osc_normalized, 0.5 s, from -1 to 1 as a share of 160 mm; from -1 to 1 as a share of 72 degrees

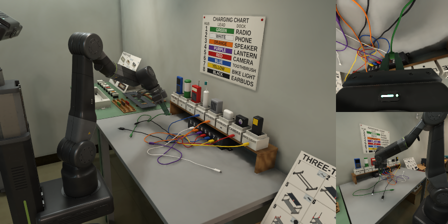R 545 116 113, 42 -22 -88, 46 89 0, 15. Base. Camera -68 -1038 610, 44 82 -36, 88 -47 1

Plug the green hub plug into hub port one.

[0.453, -0.156, -0.213, -0.003, -0.009, 0.334, 1.00, 0.000, 0.000, 0.000]
